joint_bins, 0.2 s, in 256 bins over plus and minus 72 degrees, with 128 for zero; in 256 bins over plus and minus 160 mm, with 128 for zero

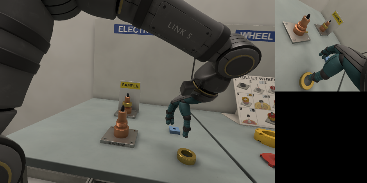R joints 16 16 -56 102 52 79 -109, 314 -292 940, 0 0 -100, 92 38 0, 61, tips 13 2 105, 20 76 105, 6 76 106. Torso joints 437. Base. Camera -30 -207 1087, 98 11 -17, 12 -99 9

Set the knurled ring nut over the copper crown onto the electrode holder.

135 138 131 125 134 129 120 194 128 128 128 128 128 128 128 128 128 128 128 128 128
